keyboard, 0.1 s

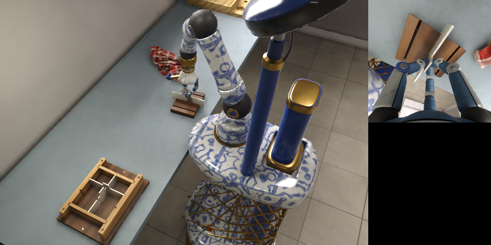R 12 1159 1185, 0 100 -1, 37 1 93, 0, tips 0 -10 146, 5 4 146, -5 4 146. Base. Camera 1232, 0 76 65, 100 1 0

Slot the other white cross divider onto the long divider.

> r2 z34
